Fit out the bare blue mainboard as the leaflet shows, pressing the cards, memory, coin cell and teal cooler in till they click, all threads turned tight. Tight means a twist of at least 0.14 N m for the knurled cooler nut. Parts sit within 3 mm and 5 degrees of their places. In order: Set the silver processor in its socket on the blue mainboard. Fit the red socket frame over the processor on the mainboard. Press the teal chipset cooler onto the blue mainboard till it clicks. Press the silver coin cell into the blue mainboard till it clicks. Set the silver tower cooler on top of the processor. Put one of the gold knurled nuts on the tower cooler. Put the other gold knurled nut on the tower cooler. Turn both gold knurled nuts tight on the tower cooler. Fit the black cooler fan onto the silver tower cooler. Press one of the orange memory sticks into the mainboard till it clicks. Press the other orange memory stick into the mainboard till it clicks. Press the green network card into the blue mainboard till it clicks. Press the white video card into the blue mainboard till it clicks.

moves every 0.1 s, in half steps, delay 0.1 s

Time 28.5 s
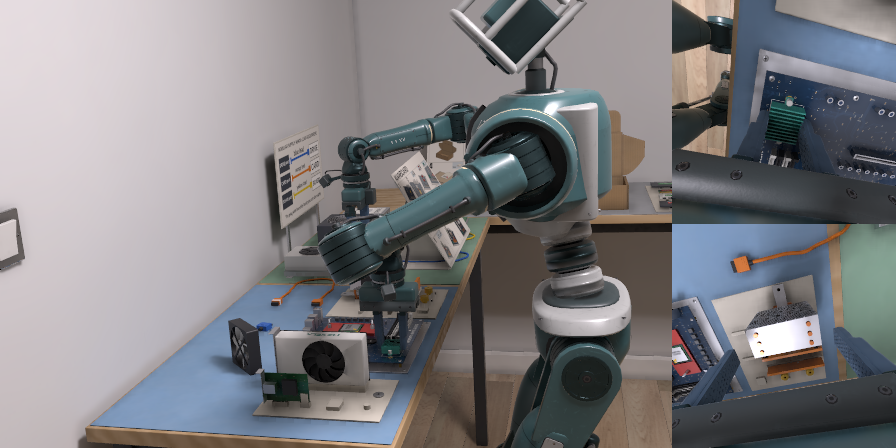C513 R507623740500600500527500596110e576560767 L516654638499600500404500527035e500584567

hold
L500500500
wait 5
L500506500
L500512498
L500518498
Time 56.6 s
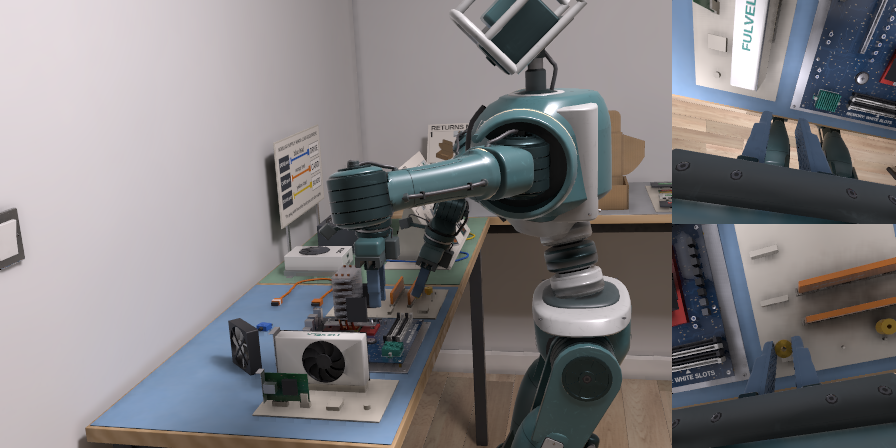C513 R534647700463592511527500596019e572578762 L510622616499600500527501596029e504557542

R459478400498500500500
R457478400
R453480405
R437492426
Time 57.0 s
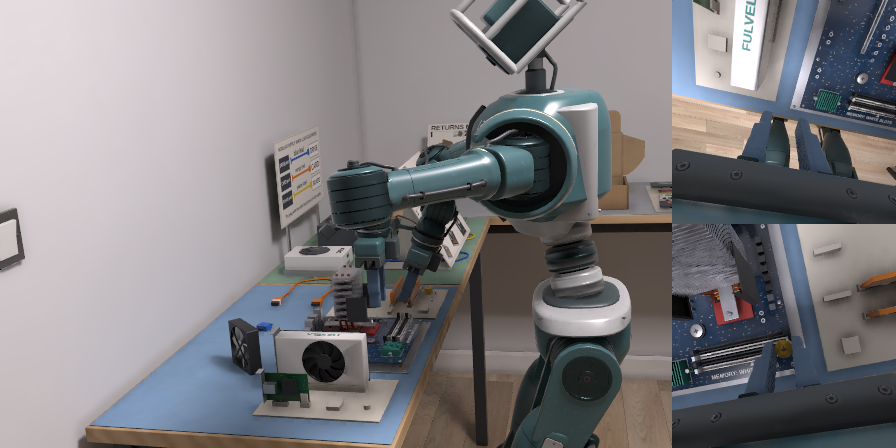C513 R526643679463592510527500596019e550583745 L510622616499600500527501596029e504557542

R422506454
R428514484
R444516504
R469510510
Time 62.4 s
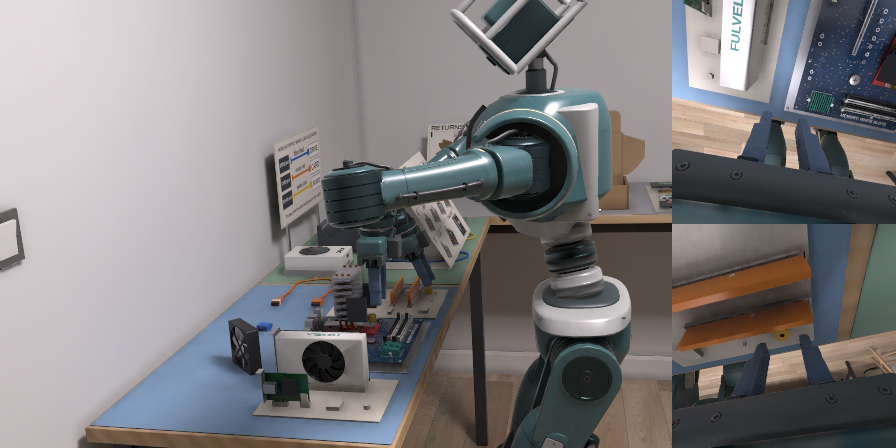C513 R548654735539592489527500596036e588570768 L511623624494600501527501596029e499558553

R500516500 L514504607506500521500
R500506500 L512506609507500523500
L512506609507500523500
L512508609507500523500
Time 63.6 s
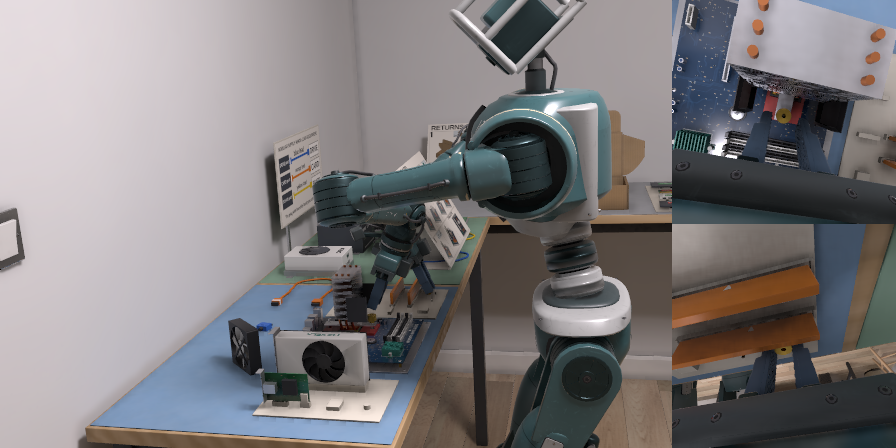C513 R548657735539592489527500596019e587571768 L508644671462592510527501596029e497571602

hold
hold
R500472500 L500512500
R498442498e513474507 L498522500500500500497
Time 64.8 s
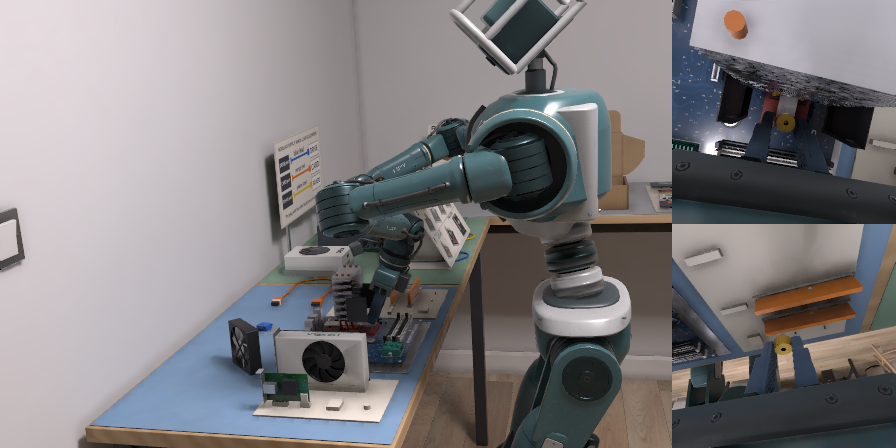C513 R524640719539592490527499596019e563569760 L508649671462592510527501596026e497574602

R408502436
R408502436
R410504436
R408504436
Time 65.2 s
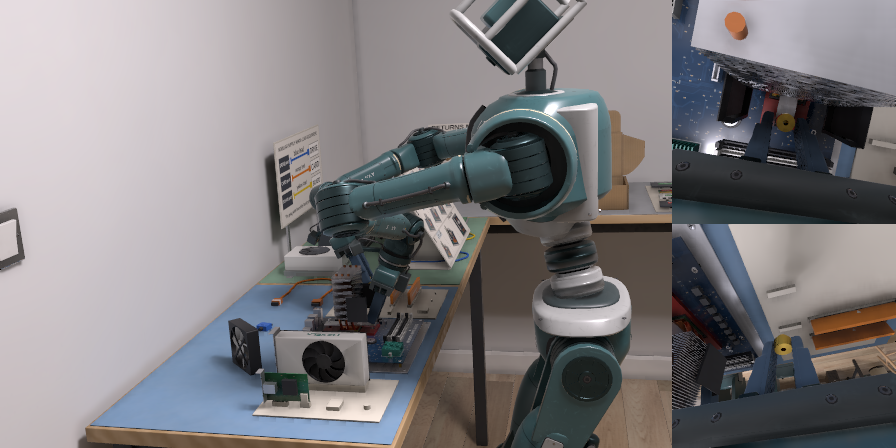C513 R505640706539591490527499596019e545572745 L508649671462592510527501596026e497574602

R410504436
R414504433
R437512425
R467520417
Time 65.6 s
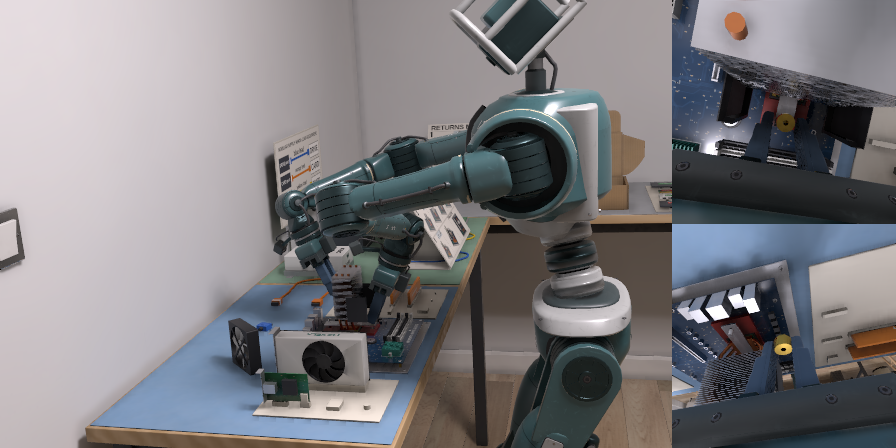C513 R487641691539591490527500596019e532574724 L508649671462592510527501596026e497574602

R500524430
R519520450
R517512476
R507504491
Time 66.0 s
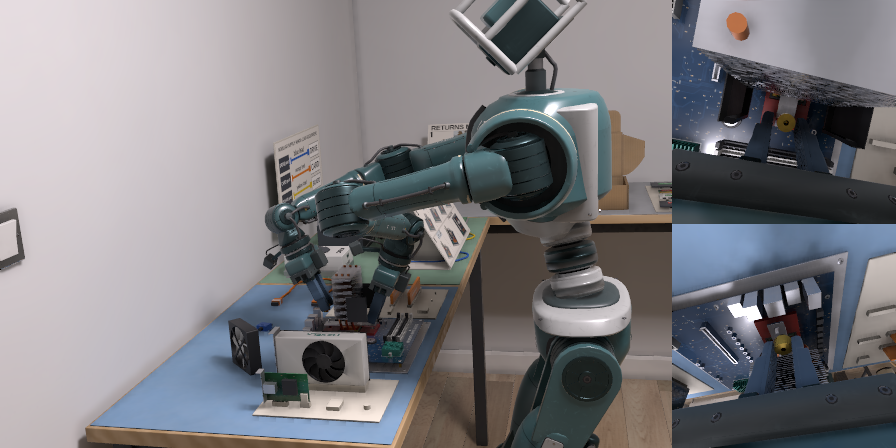C513 R487645678539592490526499596019e530577718 L508649671462592510527501596026e497574602

hold
R500500500
hold
R500504500
R500510500
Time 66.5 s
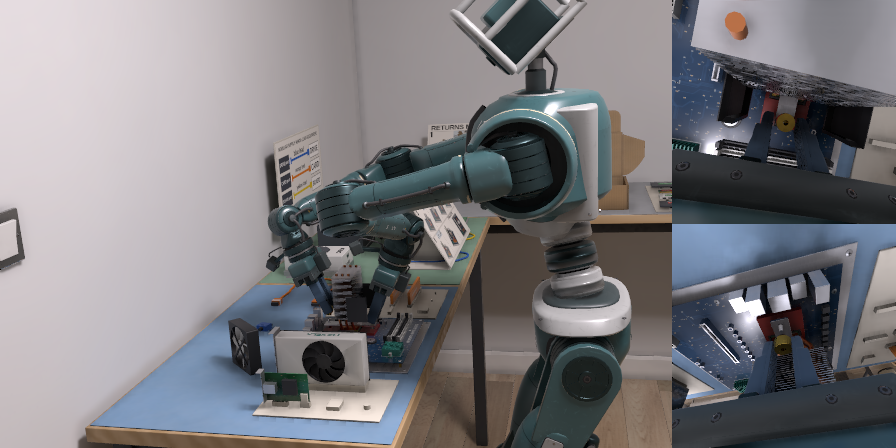C513 R487645678538592490526499596019e530577718 L508649671462592510527501596026e497574602

R500512500
R498512500498500500500
R498510500
R500510500
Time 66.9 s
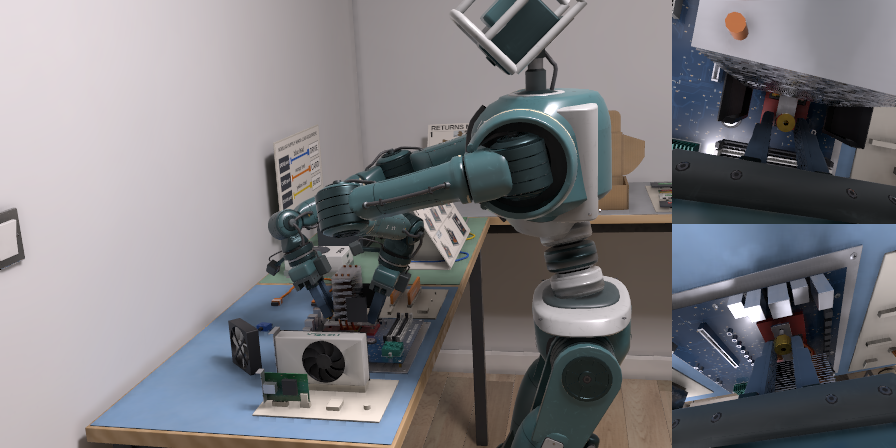C513 R487648678538592489527500596019e530578718 L508649671462592510527501596026e497574602

R500510500
R500510500
R500510500
R500500500
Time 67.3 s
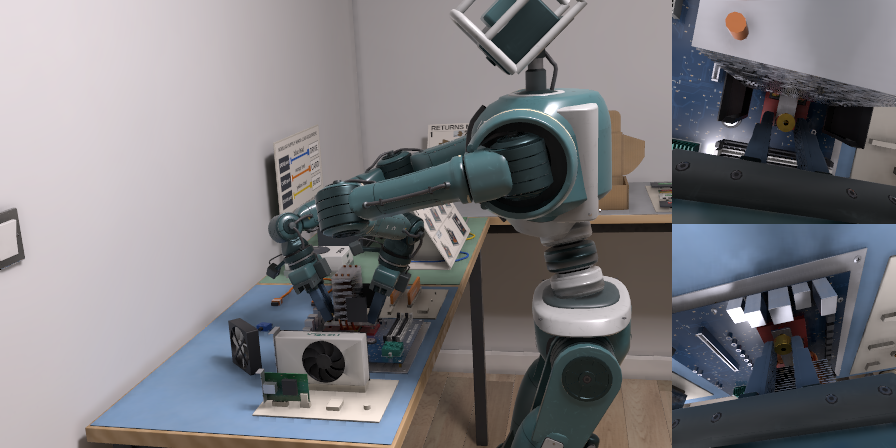C513 R487649678538592489526500596019e530579717 L508649671462592510527501596026e497574602

hold
hold
hold
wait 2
R496500500502536500496 L500500500500536500490
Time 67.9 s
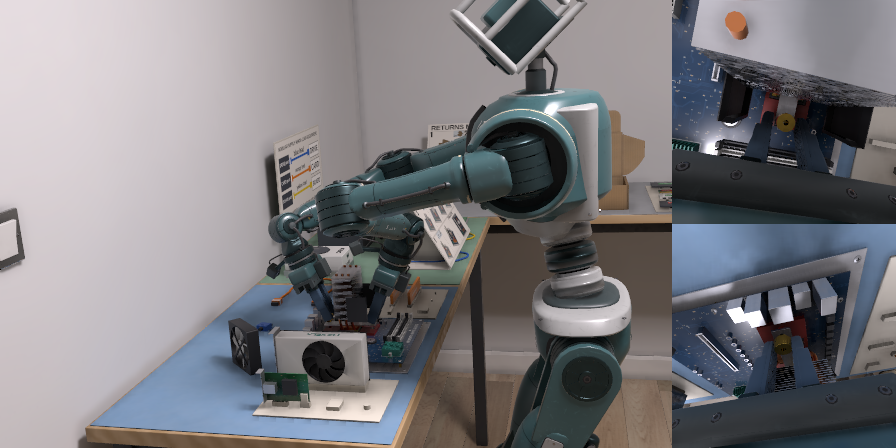C513 R487649678538592489526500596019e530579717 L508649671462592510527501596026e497574602

R490500503502572500500 L500500500500572500500
R491500505500590500500 L500500498500588500500
R491500505500586502500 L500500498500582500500
R493500507502554502500 L500500498500552500500
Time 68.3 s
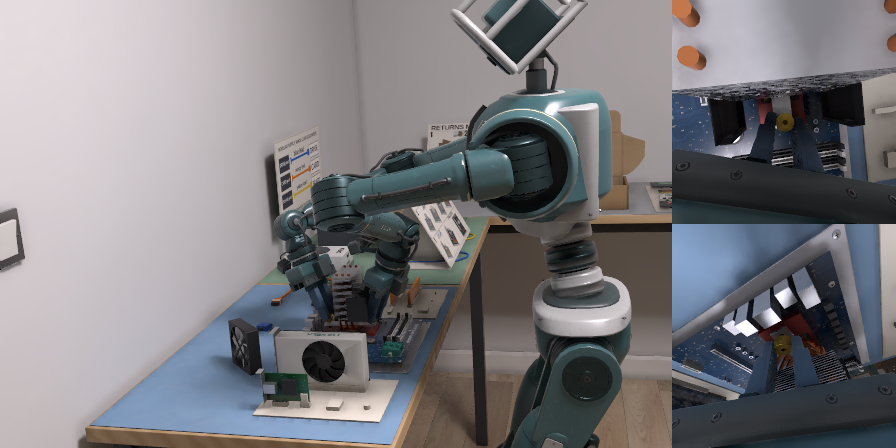C513 R487649677530591473568500573018e536581728 L508649671471592527569501572019e495567593

R493500507502514502510 L500500498500512500506
R495502507502458502506 L500500500498456500500
R498504500500408500500 L500502500498408500500
R502502498500384500500 L500500500500384500500
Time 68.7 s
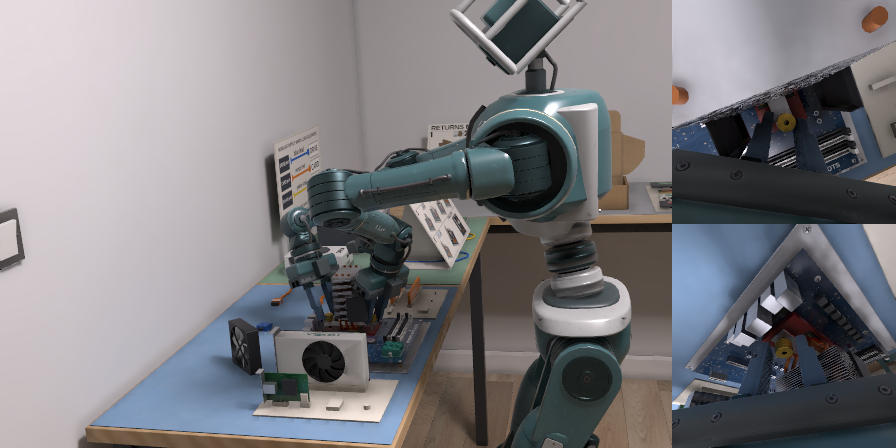C513 R486650678531592475564500577024e533580722 L507649671469592524564501577025e496570597

R502500500500382500500 L498500500500382500500
R500500500500382500500 L498500502500382502500
R500500500500388500500 L500500502500388502500
R500500500500428500500 L502500500500428502500
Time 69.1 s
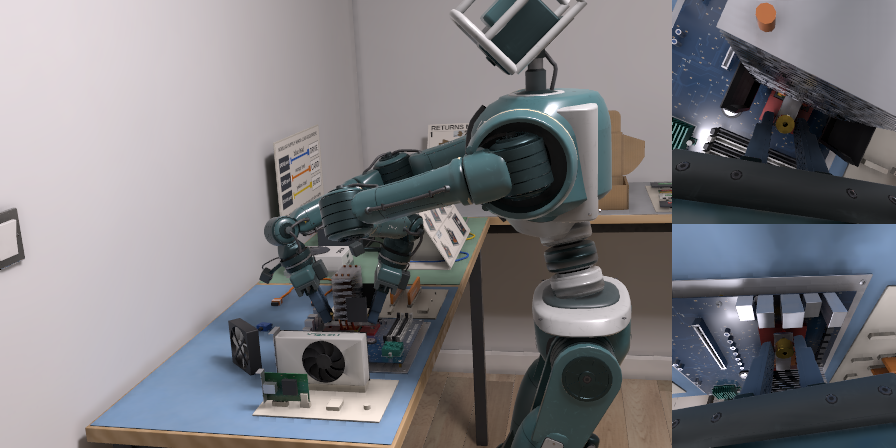C513 R486650678539592506484500599024e527578708 L507650671461592493484500599025e502580610

R498500502500480500491 L502500498500482500490
R500500500500544500500 L500500500500544500500
R500500500500592500500 L498500500502592500500
R500500500500616500500 L500500498500616500500
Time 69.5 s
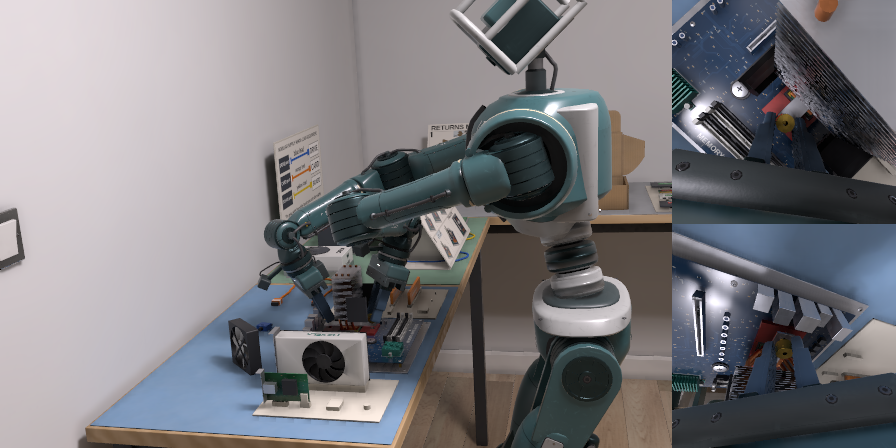C513 R486650678539592506485500599018e528578710 L508650671461592493485500599019e500577607

R500500500500620500500 L500500498500620500500
R500500500500618500500 L500500498498618500500
R498500500500610500500 L502498498500612500500
R498500500500572500500 L502498498500572500500
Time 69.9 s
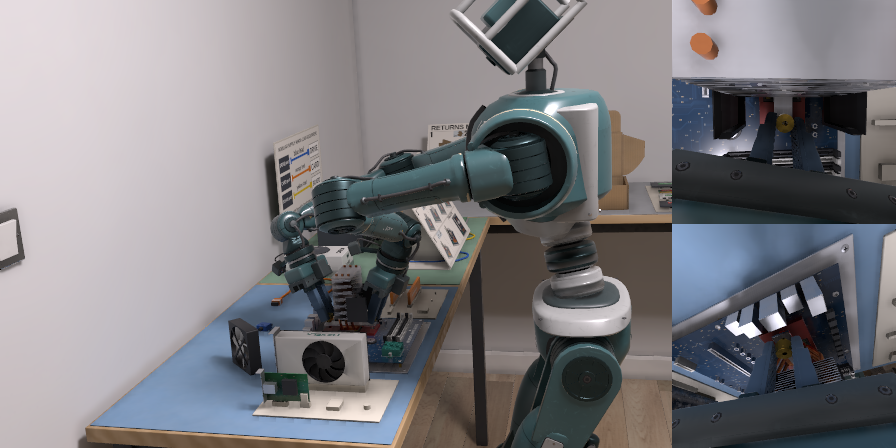C513 R486650678530592474564500577018e535581727 L507650671469592525564501577019e495567594

R500500502500520500510 L502498498498520500510
R500500500500456500506 L502498498498458500506
R500500500500408500500 L500500498500410500500
R500500498500384500500 L500502500500386500500
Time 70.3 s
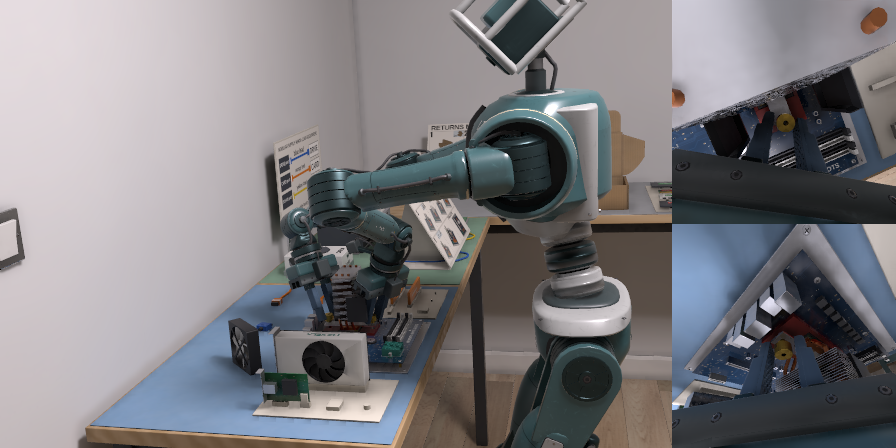C513 R486650678531592474564500577024e533581722 L508649671470592524564501577025e496570597

R502500500500382500500 L498500500500382500500
R502500500500380500500 L500500502500380502500
R500498500500388500500 L500500500500388502500
R498500500500430500500 L500500500500430500500
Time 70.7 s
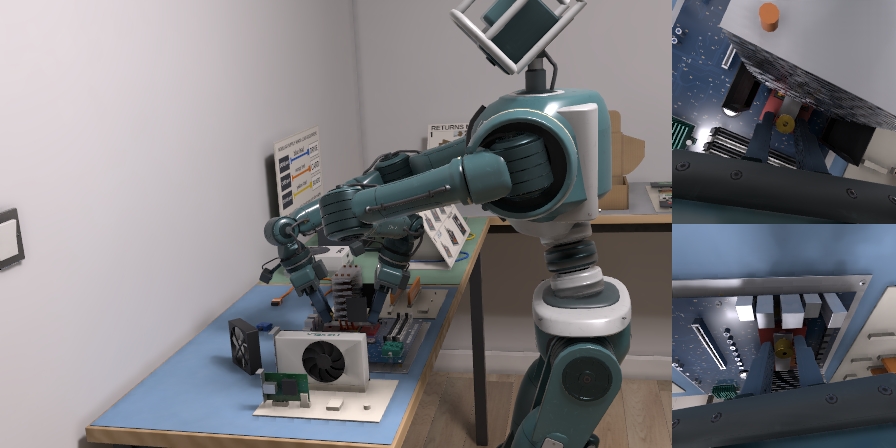C513 R486650678540592506484501599024e528578708 L508650671461592494484500599025e502579609

R498500500500482500491 L500500500500482500491
R500500500500544502500 L500500500500544500500
R502500500500592500500 L498498500500592500500
R502500500500614500500 L500498498500616500500
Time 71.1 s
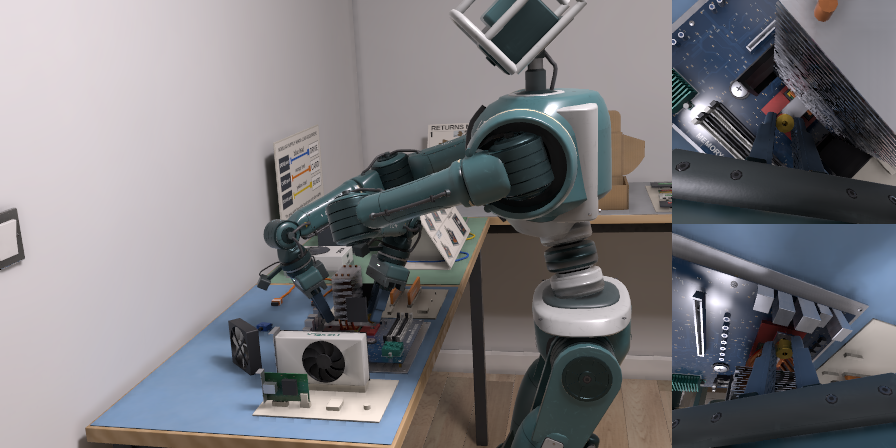C513 R486650678539592506485500599018e528579710 L508650671461592494485500599019e500577607

R500500500500618500500 L500498498500620500500
R500500500500620500500e534504587 L500498498500620500500
R500500500500614498500 L502498498500612500500
R500500500500574498500 L502498498500572500500
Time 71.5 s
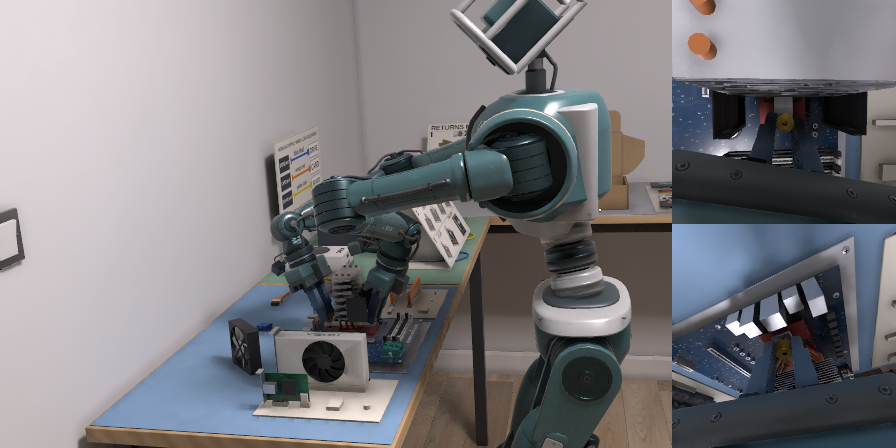C513 R486650678530592475564500577018e535580727 L507650671470592525564501577019e495567594

R500500500500522500506 L502498498500522500506
R500500500500458500500 L500498498500458500500
R500500500500410500500 L500498500500410500500
R502500498500386500500 L500500500500386500500
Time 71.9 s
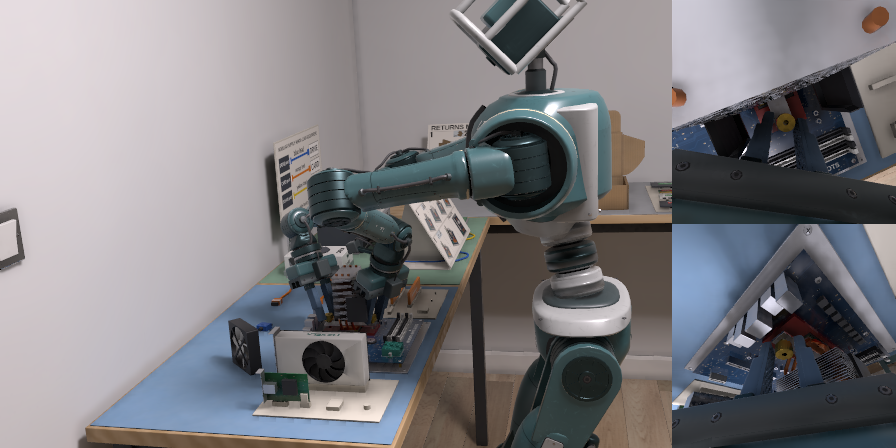C513 R486650678530592474564500577024e533580723 L508650671470592525564500577025e496570597

R502500500500380500500 L498500500498380502500
R500498500500380500500 L498500500498380502500
R500500500500390500500 L500500500500390502500
R500500500500428500500 L500500500500428502500e521532530
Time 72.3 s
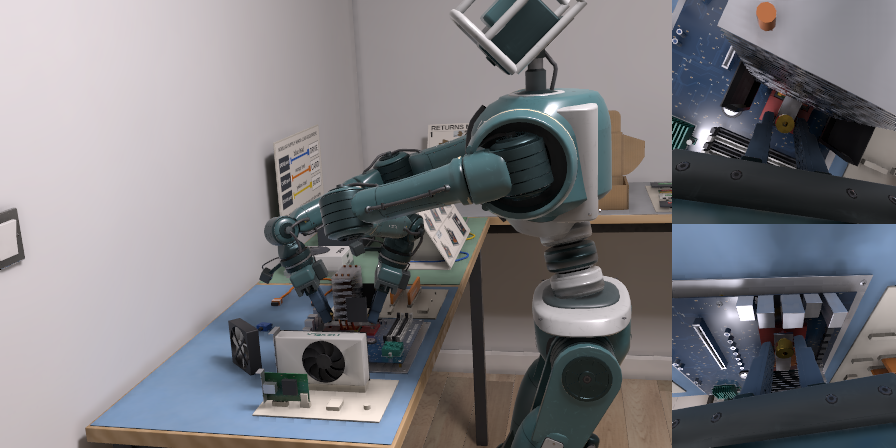C513 R486650678539592506484501599024e527577708 L507649671461592493484501599025e502579610

R500500500500472500500
L500500500500496500500
hold
R500500500500508500491 L500502500502508500491
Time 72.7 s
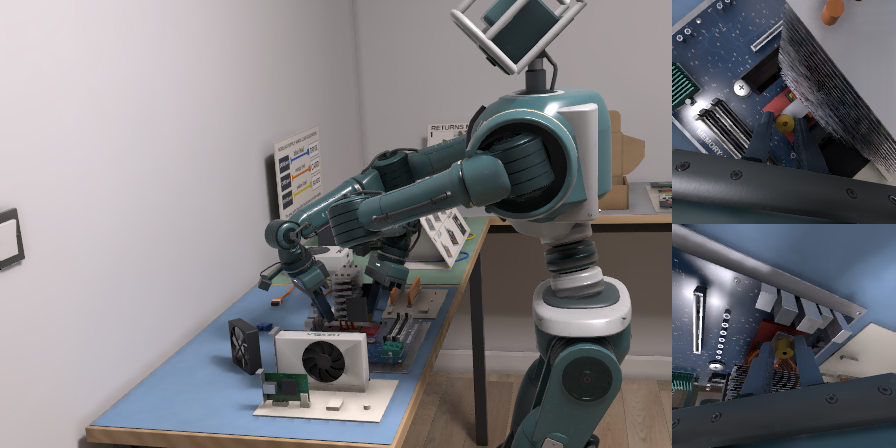C513 R486650678537592514463501593024e527577707 L508649671463592485463500593025e503581611

R500500500500548500500 L500502500502548500500
R500500500500592500500 L500500500500592500500
R500500500500616500500 L500498498498616500500
R500500500500618500500 L500498498500620500500
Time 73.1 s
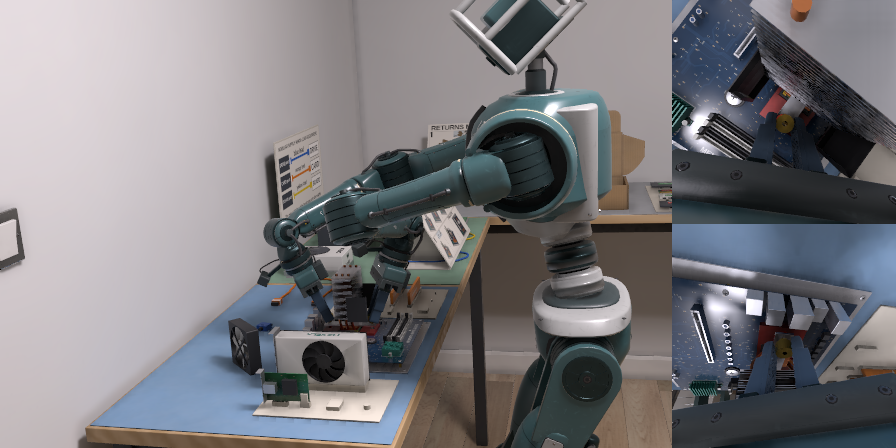C513 R486650678540592497506500600018e529579714 L507650671460592502506500600019e498576603

R500500500502618500500 L502498498500620500500
R498500500502610500500 L502498498498610500500
R498500500500570498500 L502498498498570500500
R500500500500520498510 L502498498500520500506
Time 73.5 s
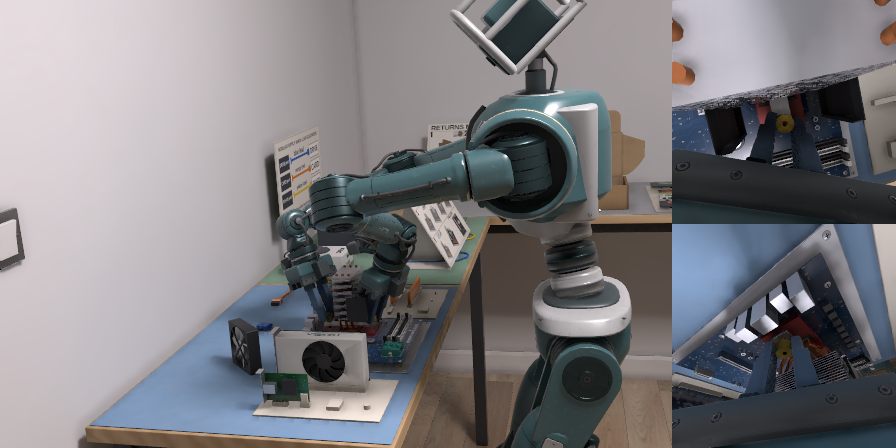C513 R486650678526592470576500565018e536581729 L507650671474592529576501565019e494567592

R500500500502458500506 L502498498498458500500
R500500500502408500500 L500498498498410500500
R500500500500384500500 L500500500500386500500
R500500500500380500500 L498500500500380502500
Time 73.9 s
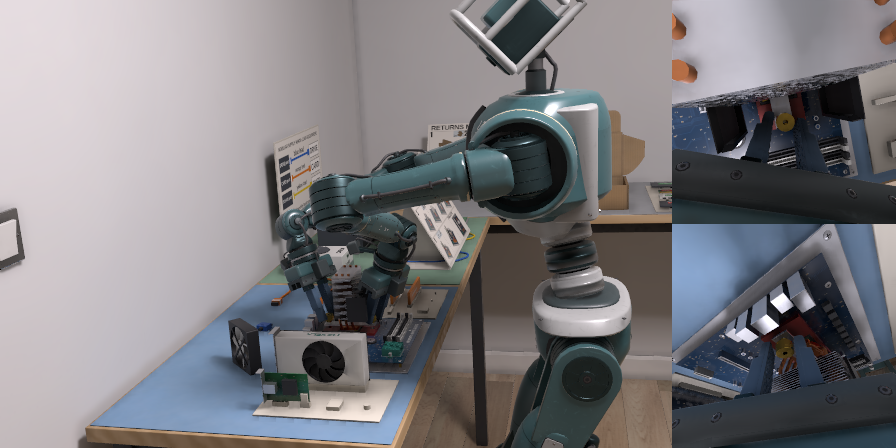C513 R486650678533592478556500583024e533580722 L508650671467592521556501583025e496571596

R502500500500380500500 L498500502500380502500
R502500500500388500500 L500500502500388500500
R500500502500430500500 L502500500500430500500
R498500500500482500491 L500500498500482500491
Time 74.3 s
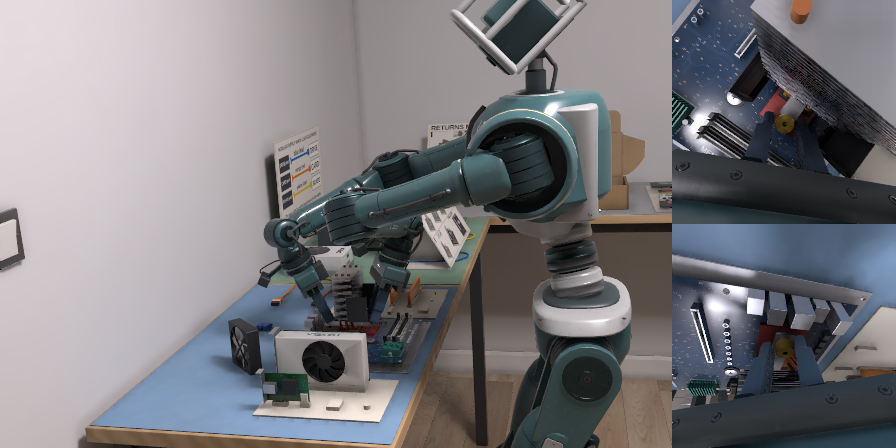C513 R486650678539592510474500597024e527578708 L507650671462592490474500597025e502580609

R500500500500544500500 L498500498500544500500
R500500500500592500500 L500500500500592500500
R500500500500614500500 L500500498500616500500
R500500500500618500500 L500500498500620500500
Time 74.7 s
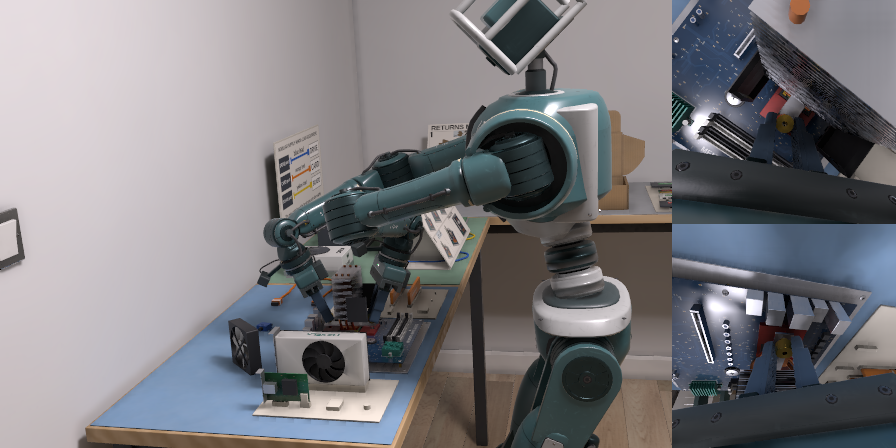C513 R486650678540592497506500600018e529579714 L507650671461592502506500600019e498575603

R500500500500620500500 L502500498500620500500
R498500500500612500500 L502500498500612500500
R498500500500570500500 L502498498500572500500
R498500500500520500506 L502498498500520500506
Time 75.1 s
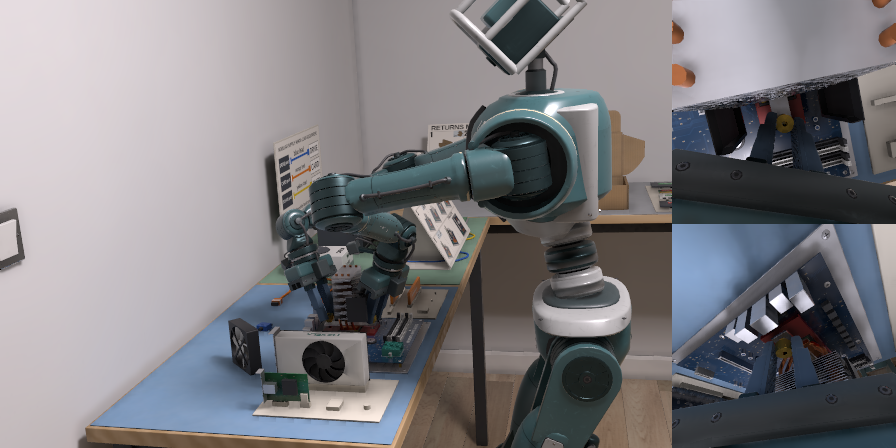C513 R486650678528592472572500570018e535581727 L507650671472592528571500570019e495568594

R500500500500458500500 L502500498498458500500
R500500500500408500500 L502500498498410500500
R502500498500384500500 L500500500500386502500
R502500500500380500500 L498500500500382502500
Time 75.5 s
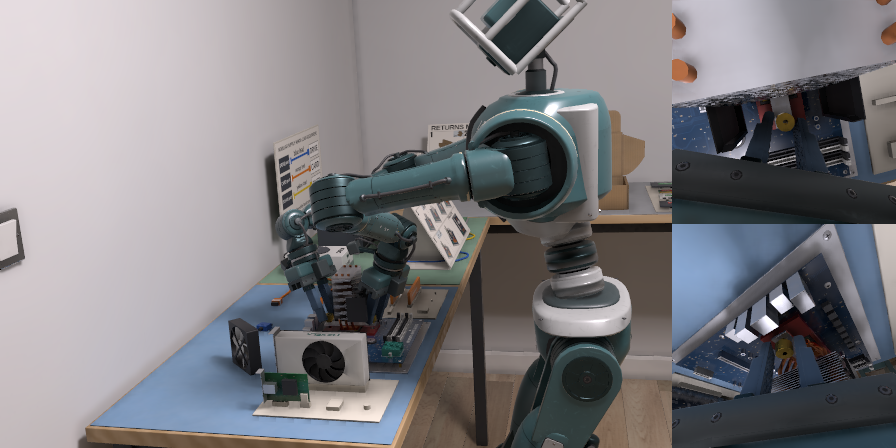C513 R486650678535592481546500589024e531580718 L508650671465592517547501589025e497573600

R500500500500380500500 L498500502500380502500
R498498500500390500500 L500500500500390500500
R500500500500428500500 L500500500500428500500
R500500502500480500491 L500500500500480500491
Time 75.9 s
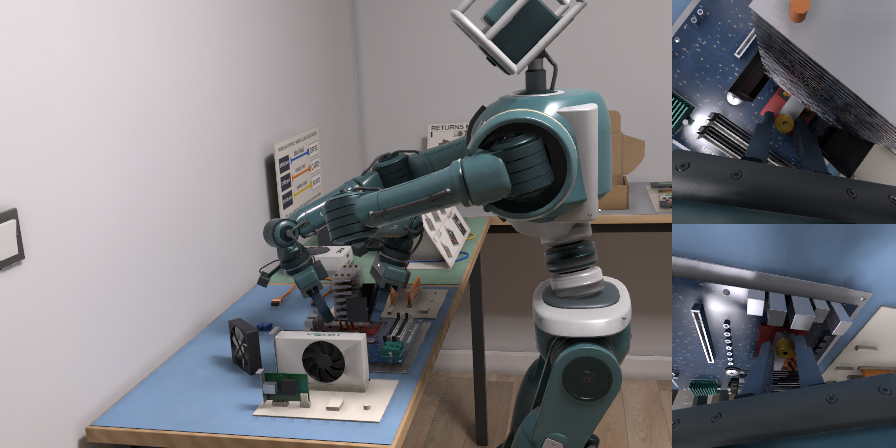C513 R486650678538592512468501595024e527578707 L508650671463592487468500595025e502581611

R500500502500544500500 L500500500500544502500e490492479
R500500500500592500500 L498500498500592502500
R500500500500614500500 L500500498500614500500
R500500500500620500500 L500500498500620500500
